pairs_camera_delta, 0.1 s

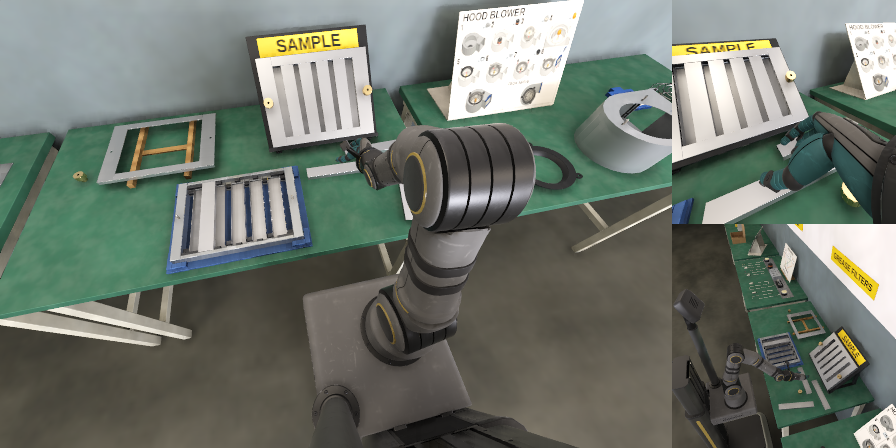R 25 -201 719, -64 -2 76, 53 -74 42, 30, tips 13 10 105, 13 68 105, 6 37 62. Base. Camera 601, 0 -50 -86

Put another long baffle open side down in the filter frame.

position x=+3 y=-1 z=+5 rotation rx=-0.2 ry=-5.5 rz=-9.5 grip=+1 thumb thumb_x=+0 thumb_y=+0 thumb_z=+0 index index_x=+0 index_y=+0 index_z=+0 middle middle_x=+0 middle_y=+0 middle_z=+0
